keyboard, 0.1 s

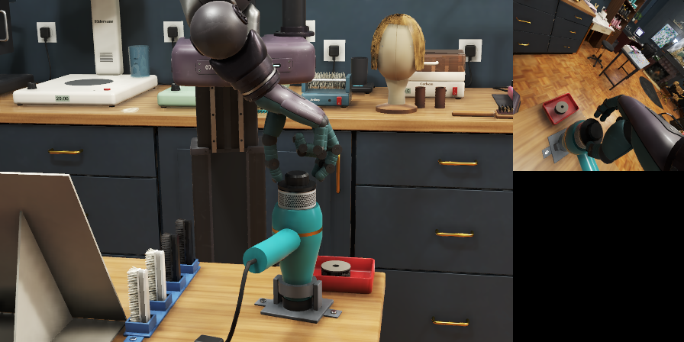R 55 283 1088, 0 100 -1, 97 0 22, 46, tips 15 16 124, 24 77 125, 6 78 125, -10 40 66, -21 39 60. Base. Camera 497, 0 25 97, 100 2 0

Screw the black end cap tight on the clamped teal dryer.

> r1 q11 x1
